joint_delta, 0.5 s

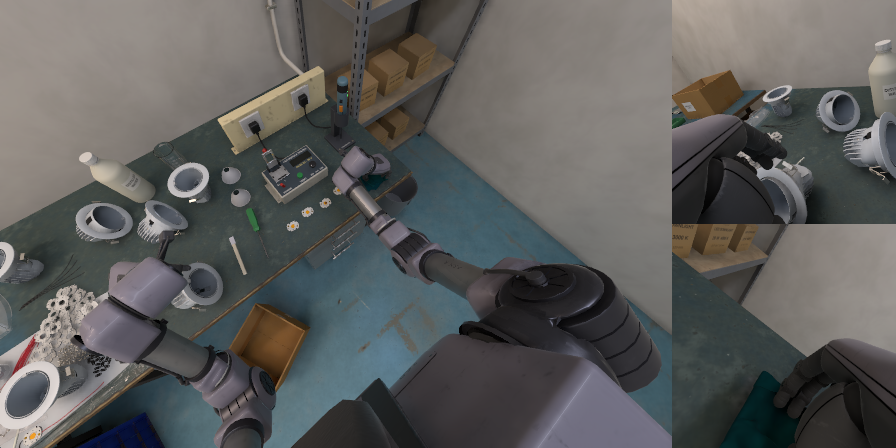R joints 20 9 71 -31 -89 87, 505 -460 778, 0 -5 -100, 1 -100 5, 42, tips 15 17 123, 23 74 125, 5 74 125, -13 74 122, -34 75 110. L joints 20 -1 125 151 103 -139, 538 234 996, 28 -3 -96, -57 -81 -14, 96, tips 15 12 123, 26 -105 124, 5 -106 125, -16 -106 122, -40 -102 103. Torso joints 439. Base. Camera 204 -35 1526, 28 -23 -93, -62 -78 0

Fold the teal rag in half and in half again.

R502507495506504499538t500480500i501516501m500512500r499514500l498512500 L500499500499500500500 B500500500
